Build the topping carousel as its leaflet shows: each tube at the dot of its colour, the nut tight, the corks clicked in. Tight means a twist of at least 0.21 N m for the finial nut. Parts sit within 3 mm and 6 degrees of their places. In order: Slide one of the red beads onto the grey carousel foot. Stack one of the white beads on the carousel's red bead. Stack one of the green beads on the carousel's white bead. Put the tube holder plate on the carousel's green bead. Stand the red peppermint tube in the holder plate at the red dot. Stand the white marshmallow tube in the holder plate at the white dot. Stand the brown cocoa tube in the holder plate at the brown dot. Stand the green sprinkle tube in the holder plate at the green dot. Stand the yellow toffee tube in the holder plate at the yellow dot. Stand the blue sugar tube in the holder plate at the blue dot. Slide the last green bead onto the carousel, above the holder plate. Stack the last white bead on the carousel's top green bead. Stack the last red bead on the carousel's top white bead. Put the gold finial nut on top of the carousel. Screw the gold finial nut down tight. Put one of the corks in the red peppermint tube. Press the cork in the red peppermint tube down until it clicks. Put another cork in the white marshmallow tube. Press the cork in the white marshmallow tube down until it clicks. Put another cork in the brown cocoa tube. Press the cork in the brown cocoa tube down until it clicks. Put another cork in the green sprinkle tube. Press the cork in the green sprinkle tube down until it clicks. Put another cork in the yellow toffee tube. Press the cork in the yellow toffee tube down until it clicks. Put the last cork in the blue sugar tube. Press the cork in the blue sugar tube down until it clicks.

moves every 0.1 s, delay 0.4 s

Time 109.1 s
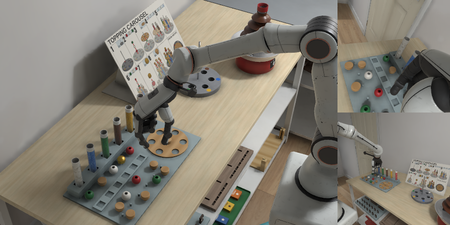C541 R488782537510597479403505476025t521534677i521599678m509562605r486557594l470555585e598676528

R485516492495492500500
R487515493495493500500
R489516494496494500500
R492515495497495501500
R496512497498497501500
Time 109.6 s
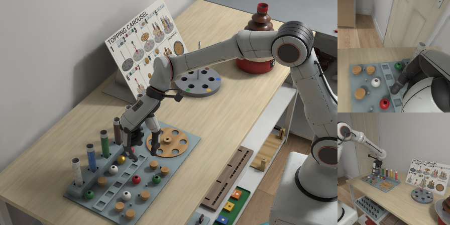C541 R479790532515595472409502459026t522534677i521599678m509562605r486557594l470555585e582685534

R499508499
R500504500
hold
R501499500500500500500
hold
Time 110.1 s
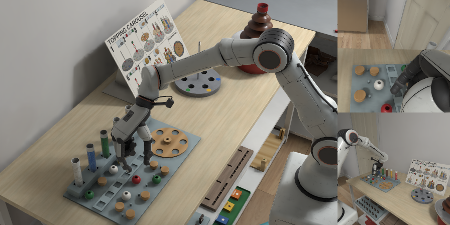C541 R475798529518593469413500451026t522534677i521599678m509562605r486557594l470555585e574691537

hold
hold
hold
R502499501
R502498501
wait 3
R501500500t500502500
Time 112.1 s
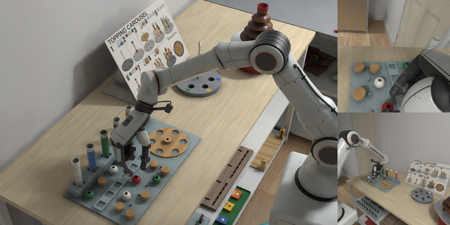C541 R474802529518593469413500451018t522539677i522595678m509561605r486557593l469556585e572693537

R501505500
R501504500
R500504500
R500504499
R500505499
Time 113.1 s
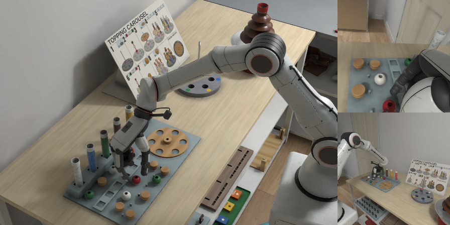C541 R473809528518593469413500451020t521537677i521596678m509561606r486557594l469556585e569695538

R501504500
R501505500
R501505500
R501505500
R501499500
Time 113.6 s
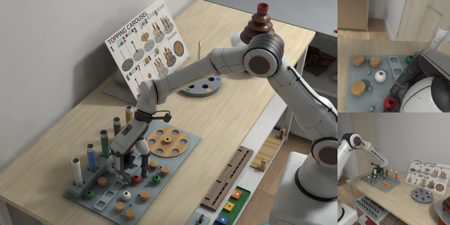C541 R473812528518593469413500451020t521537677i521596678m509561606r486557594l469556585e568696538

hold
hold
hold
hold
hold
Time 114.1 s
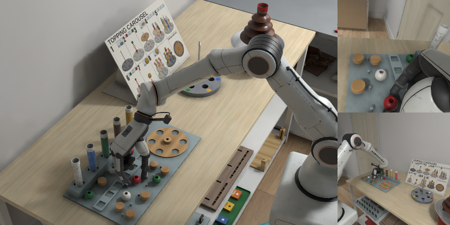C541 R473813528518593469413500451020t521537677i521596678m509561606r486557594l469556585e568697538

Rt500505500i500497500
Rt500507500i500495500
Rt500507500i500494500
Ri500494500
Rt500503499i500497499m500500499l501500499
Rt500507498i501494498m500500496r500500496l501501496
R502498501m500499495
R501489501t500506499i500496499m500500495r500500496l501500496
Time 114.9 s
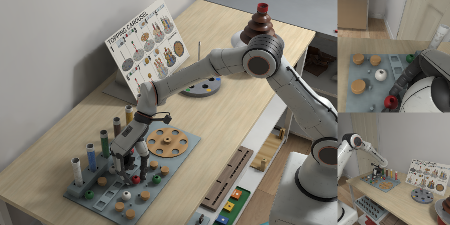C541 R473813528518593469413500451012t522543677i522591679m509561605r486557594l469556585e568697538

R501480501t500505499m500500495r500500496l500500497
R503475506500501500500r500501497l500501497
R507476513500503500500m500501498r499501498
R512475526500505500500r499501499
R516475536500507500500
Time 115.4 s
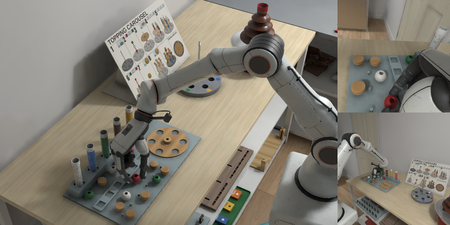C541 R473808528518593469413500451011t522544677i522590678m509562599r486557588l470556579e569695538

R519475543499509500500i501495499m500500499r500501499
R520479544500509500500t500506499i501494499r500501498l501500499
R521480546500509499500t500507498m500500497l500500498
R520481545500509499500t500508498i501493498m500500497r500501497l500501497
R520483545500509499500t500509498i501492498m500501496r500501497l500501497
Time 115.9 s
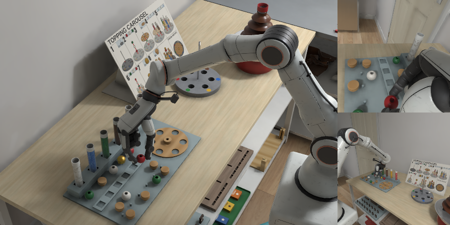C541 R479796543513593467408499461012t522544677i522591678m509563597r486558586l469557578e580688540

R521483547500509499500t500508498m500501496r500501497
R520483546500509499500r500501497l500501498
R520483546501509499500m500500498r499502498
R520483546501509499500
R520484547501510500500
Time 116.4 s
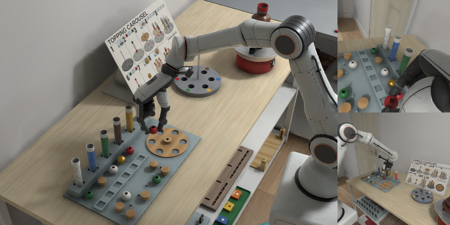C541 R490786568507593465402499479012t522544677i522590678m510563591r486559582l469558574e590684545

R520484546500510500500
R521484546500509499500
R520484546501509499500
R520485545501509500500
R520485545500509500500
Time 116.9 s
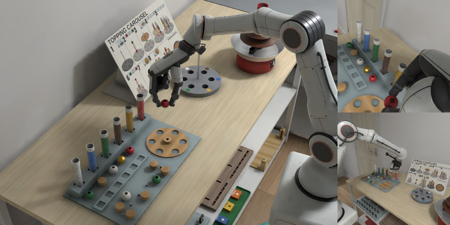C541 R500777593500593464400499497012t522544677i522590678m510563590r485561580l468559573e597683550

R520485546500509500500
R521485546501510499500
R521485546501510499500
R521486546501509500500i501493498
R520488545500509500500t501507498i501494498m499500501
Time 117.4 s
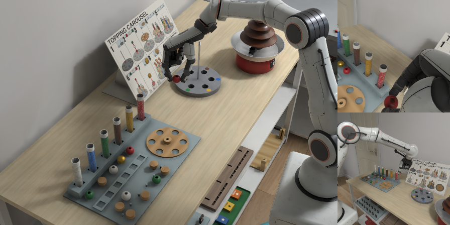C541 R511769619494593464401499515012t522544677i522590678m510563590r485561580l468559573e601685557

R521488547500510500500t500506499i500495499r500499501l501499501
R521490545501510500500t500505499m500500503r500499502l501499502
R521491545501509500500r500499502l501499502
R521492545501509500500t500506498i501493498m500500502
R519495543501509500500t500505498
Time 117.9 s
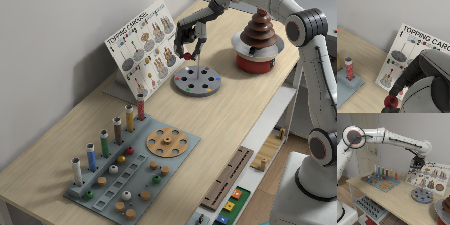C541 R522762645488593465405500533012t522544677i522591678m509563590r485561580l469559573e604691567

R517497538501508500500t500506498
R512500528501506500500t500507498i501493498
R508502516501504500500t501508498i501492498m500500499r500501498l501501499
R503502506m500501498l500501498
Ri501494499r500501498
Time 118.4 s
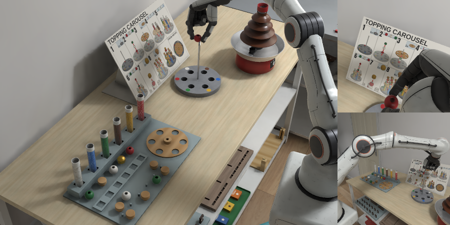C541 R532759669483593468412500548012t522544676i522590678m509563592r485560582l469558575e606702580

Rt500505499i501496499m500500501r500500501l501500500
Rt500504499m500499503r500499502l501499502
Ri500496499m500499504r500499503l501498503
Rm500499503r500499503l501499503
R500498498
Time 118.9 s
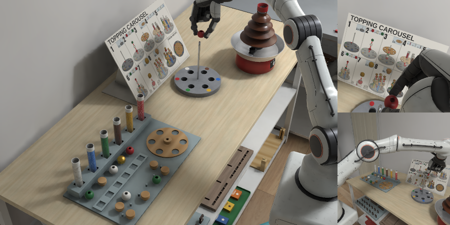C541 R534760674482593469414500551012t522544676i522591678m509564591r486560581l469559573e607704582

R500498497
Rm500500502r500500501l501500501
hold
hold
R499501494t500506499i501494499
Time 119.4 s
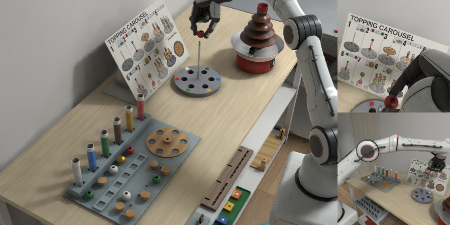C541 R534759674482593469414500551011t522544676i522591678m509562595r486559585l470558577e607704582

R497502489t500508498i501492498m500501498r500500498l500500498
R497502487i501491498m500501496r500501496l500501497
R498502490m500500496l500501497
R500503495m500501496r499501497l500501497
R500503497t500508498r499501497l500501498
R501503498
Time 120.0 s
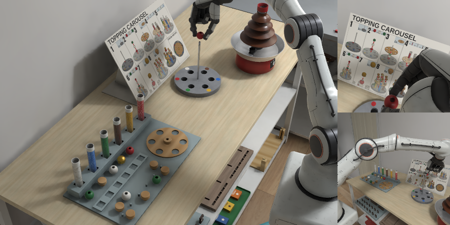C541 R533760671482593469414500551011t522544676i522591678m510563595r486559584l470557576e607701579

R501505499
R501507499
R500509499
R500514498
R501520498
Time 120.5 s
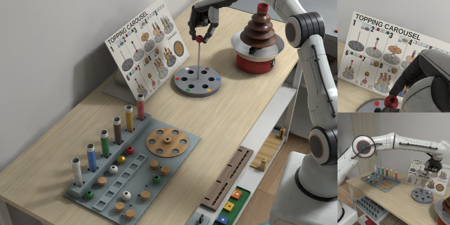C541 R532763669482593469414500551012t522544676i522590678m510564590r485561580l469559573e607700578

R501529498
R500534499
R500536499t500509498i501491498m499500499
R501536498
R501535498t500511497i501490497
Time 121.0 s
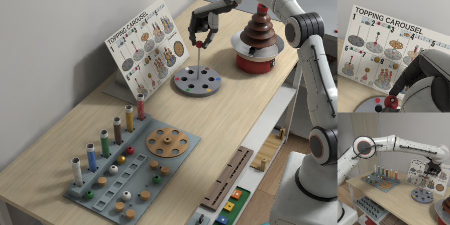C541 R532772669482593469414500551012t522544676i522590678m510564590r485561580l469559573e606701579

R501537498t501513497i502488497
R501536499t501515496i502486496
R501534498t501516496i502485496
R500527498t501518495i503483495
R500521498
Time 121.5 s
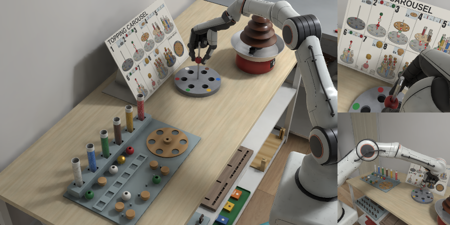C541 R532792669482593469414500551011t522544676i522589678m509564589r485561580l469559573e605705583

R501514499
R501509498
R500504498t501514496i502485496r500501499
Rt501512497i501487497l500500499
Rt501514496i502485496
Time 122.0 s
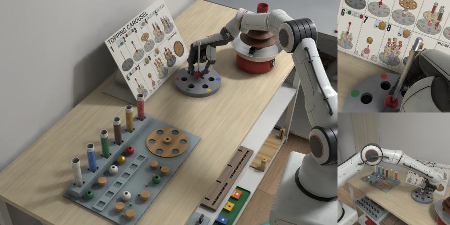C541 R532808669482593469414500551010t521545676i522590678m509564589r485561580l469559573e604710586

Rt501516495i502484495
Rt501513496i502487496l501500500
Rt500504499i500496499
Rt500499500i500501500l500500501
R500501499t500499500i500502500
Rt500498500i500502500
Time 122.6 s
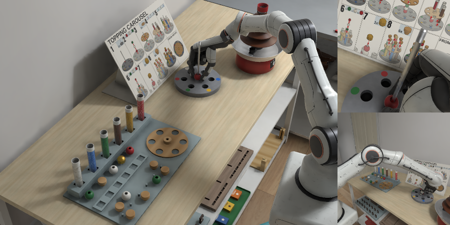C541 R532809669482593469414500551011t521545676i522590678m509564589r485561579l468559572e604710586

Rt500497500i500503500
R501501498t500493500i500506500m500499502r500499502l501499501
Rt499492500i499506500m500500503r500500505l501499502
Rt499492501i499506501m500499510r500498505l501498504
Rt499494501i499505501m500499508r500497509l502498508
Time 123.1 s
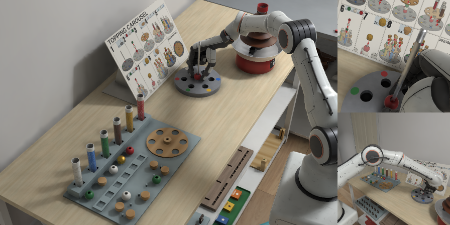C541 R532809669482593469414500551013t522543676i522592678m509564589r485561579l468559572e604710586

Rt500499501i500502501m500499512r500497510l502498510
Rt500506499i500495499m500500506r500499505l501499505
Rt500512498i501489498m500501499r500501497l500501498
Rt500513497i501488497m500500495r500500496l501501496
Rt500507499i501494499m500500495r500500496l501501496
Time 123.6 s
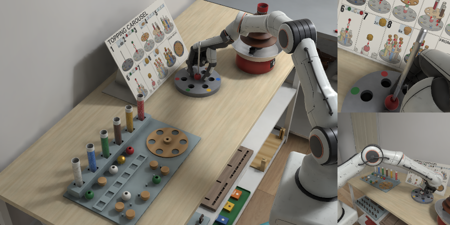C541 R532809669482593469414500551020t522537676i522596678m509561600r486558591l470556582e604710586

Rt500502500i500499500m500500496r500501496l501501497
Rt499500500i499500500m500500496r500501496l500501497
Rt499499500i499501500m500500496r500501497l500501497
Rt499498500i499502500m500501499r500501499l500500499
Rm500500502r500500501l501499502
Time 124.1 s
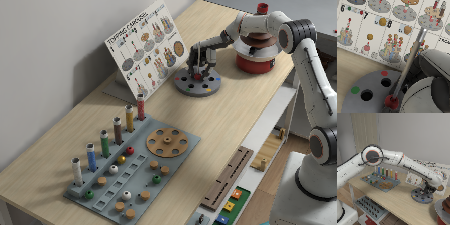C541 R532809669482593469414500551011t522544676i523590677m509562597r486558586l470557578e604710586

Rm500500504r500499503l501499503
Rt500497501m500500504r500499504l501499503
Ri500502501m500500504r500499503l500499503
Rm500500504r500500503l500499503
Rt499495501i500502501r500500502
Rm499500502r500500502
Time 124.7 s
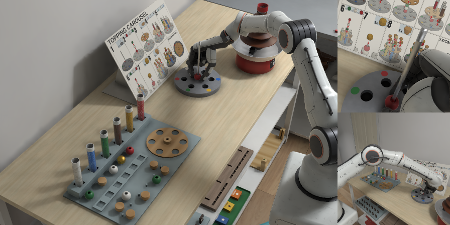C541 R532809669482593469414500551012t522543675i522592677m509562597r486558586l470557578e604710586

Rl501500501
Rm500500501
Ri499502500m500500501
Rr500500501
Rm500500501l500500501
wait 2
R500489499
R501475499
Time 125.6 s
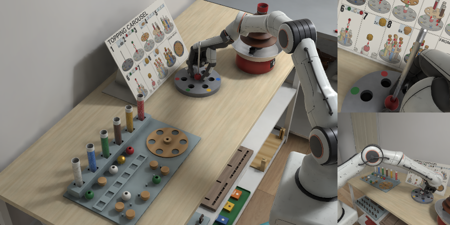C541 R532809669482593469414500551015t522541676i522593677m509561603r486558592l470556583e604710586

R501458500501500501500t500498500i500502500m500500503r500499502l500500502
R502449500502501502500
R502455500503501502500
R501478498
hold
hold
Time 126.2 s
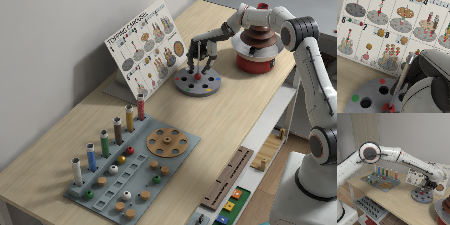C541 R533794670480594471414498552020t521537676i522596678m509561605r486557593l470556585e606704582

hold
R500487499
R500474498
R499462495500499500500
R497460490500498499500
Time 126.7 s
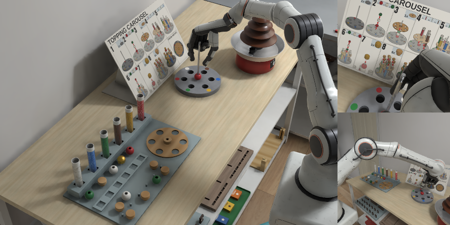C541 R533789669479594472414496552020t521537676i522596678m509561606r486557594l470556585e606702580

R493465483499497499500
R489473475499495498500
R484481464498492497500
R480485456497490496500
R479490452497490495500
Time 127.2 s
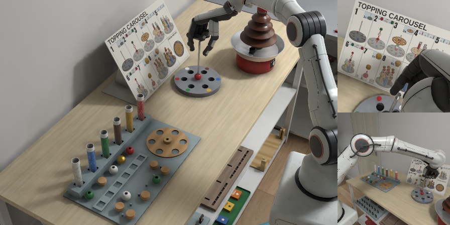C541 R531772665480594472413497550020t521537676i522596678m509561606r486557594l470556585e607697575

R479493451497490494500
R479495450498489495500
R478496449498489495500
R478497450498489495500
R478498450498489496500
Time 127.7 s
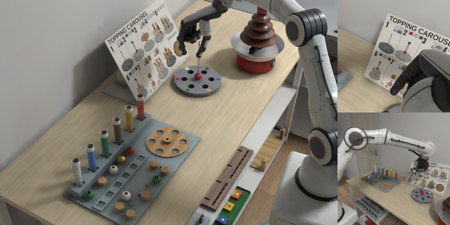C541 R521765643493594466407506535021t521537676i522596678m509561606r486557594l470556585e603690566

R478498449498489496500
R479498449498490497500
R479499450499490498500
R480499451499490498500
R479499449499489499500
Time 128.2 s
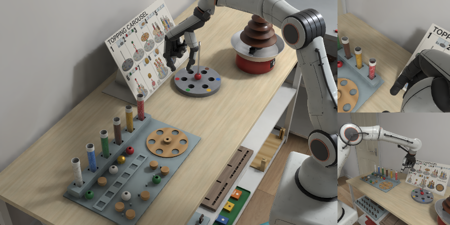C541 R510764616508593464402514515021t521537676i522596678m509561606r486557594l470556585e598686556

R480499450499490500500
R480499451499490500500
R480500451499490501500
R480500450499490502500
R481499450499490503500
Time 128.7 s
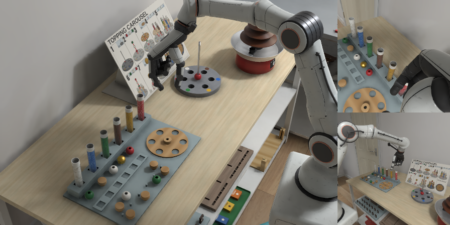C541 R499764589518592466402518496021t521537676i522596678m509561606r486557594l470556585e594683547

R481499451499490503500
R480500451498490503500
R480502452498491504500
R481503452498491505500
R482504452497490505500
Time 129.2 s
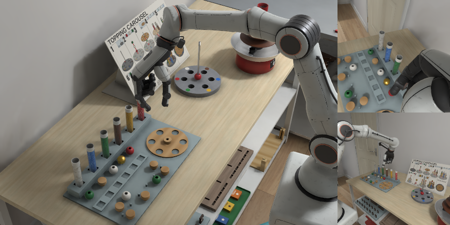C541 R488764562522593470404515477021t521537676i522596678m509561606r486557594l470556585e590682539

R481506451497490505500
R481510453497491505500
R482513454497491505500
R485519460497492504500
R488526467497494503500
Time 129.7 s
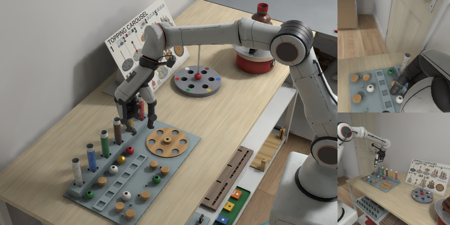C541 R477766535522593471410508458021t521537676i522596678m509561606r486557594l470556585e584684534

R491536475498496503500
R494542484499497503500
R497546491
R499546496499500501500
R501537499
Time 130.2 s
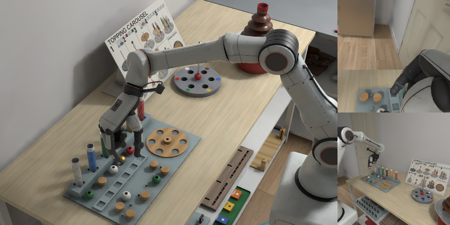C541 R468779514521593471416502445021t521537676i522596678m509561606r486557594l470556585e575689530

R501525501
R501511502
hold
R501500501
hold
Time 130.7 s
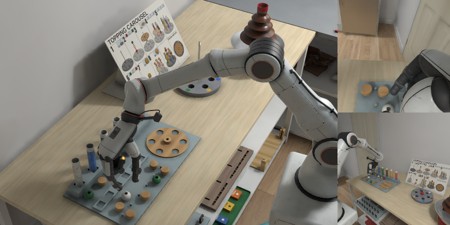C541 R467800511521593470418500443021t521537676i522596678m509561606r486557594l470556585e567695531

hold
hold
R502499501
R502499502
hold
hold
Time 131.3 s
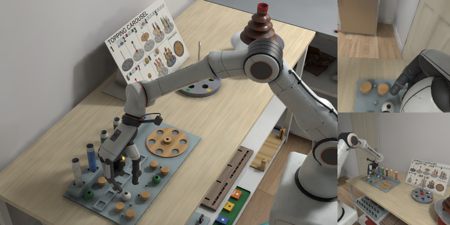C541 R467801511520593470417500444021t521537676i522596678m509561606r486557594l470556585e567695531

R501499501
hold
R500502500
R497509498
R496516496
R497519496
R498517498
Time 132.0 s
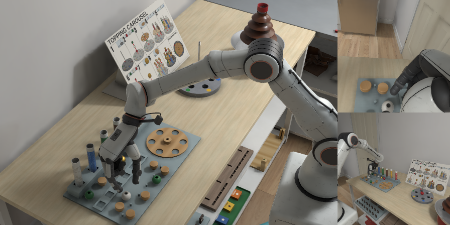C541 R467802512520593470417500444021t521537676i522596678m509561606r486557594l470556585e567695531

R499514499
R501511500
hold
hold
hold
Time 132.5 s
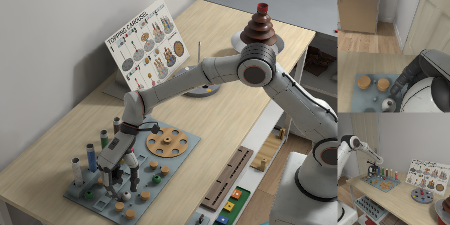C541 R465811511521593470417500444021t521537676i522596678m509561606r486557594l470556585e562700532

hold
Rt500504500i500497500
Rt500505500i500492500
Ri500492500
Rt500504500i500496500
Rt500499500i499500500
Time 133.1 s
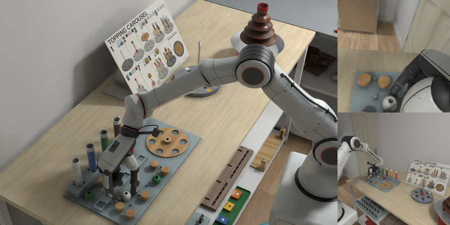C541 R465813510520593470417500444019t522538676i522596678m509561606r486557594l470556585e562700532

Rt500503499i500497499m500500498r500500499l501500498
Rt500506498i501493498m500499495r500500496l501500496
hold
R501496500t500506499m500500495r500500496l501501496
R501486500m500500495r500500496l501501496
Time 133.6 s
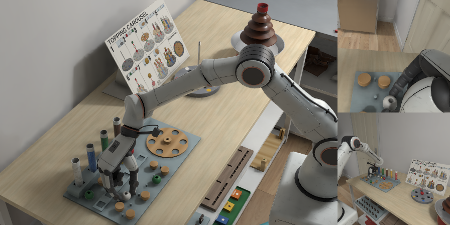C541 R465812510520593470417500444013t522541676i522590678m509561605r486557594l470556585e562700532

R502477503m500500495r500500496
R504473510500502500500t500507499m500500496r499501496l500501497
R509475520500503500500m500500496r499501496l500501497
R514475532500505500500i501494499m500500496r500501496l500501497
R517475541500507500500m500501496r500501497l500501497
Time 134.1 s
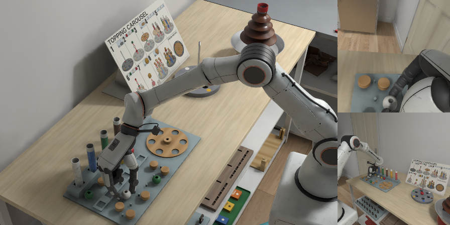C541 R465807511520593470417500444011t522542676i522589678m510561597r487557587l471557578e564698531

R520476546499509499500
R521479548500509499500m499502498r499502498l500501498
R521482548500508499500
R521483549500508499500
R520484549500508499500m500501499r500502499
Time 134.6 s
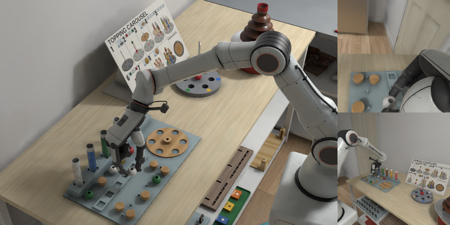C541 R472794528516593468411499454011t522543677i522589678m510562591r486558581l469559574e575690536

R520484549500509499500
R522485550500509499500
R521485549501508499500
R521486549501509499500
R521486549501509499500
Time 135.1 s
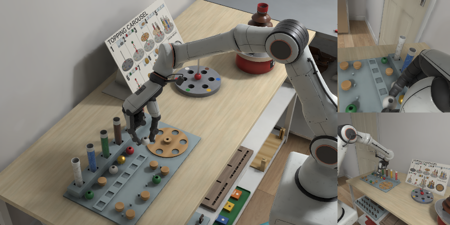C541 R483785555510593465405499470012t522543677i522589678m509564589r486561580l469559572e586685542

R521487548500508499500
R521487550500508499500
R521488550500509499500
R521488549501509499500
R521488548501509500500
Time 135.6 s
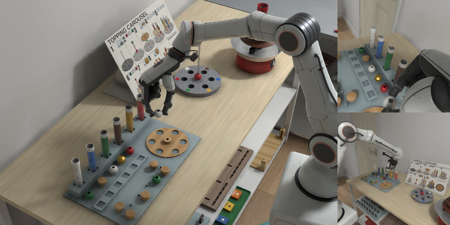C541 R494778581504593464401499486012t522543677i522589678m509564589r486561579l469559572e593684548

R521489548501509500500
R522490549500509499500
R521489549500509499500
R521489549501508500500
R521489548501508500500
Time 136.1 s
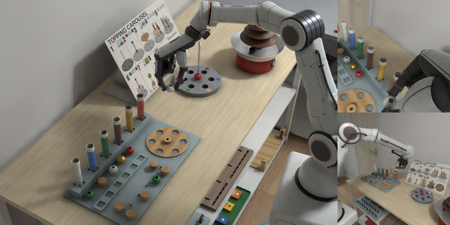C541 R505772608498593464400500504012t522543677i522589678m509564589r486561579l469559572e598686555

R522489549501509500500
R522489548501509500500
R521489547501509500500
R521489548501509500500
R521489549501509500500
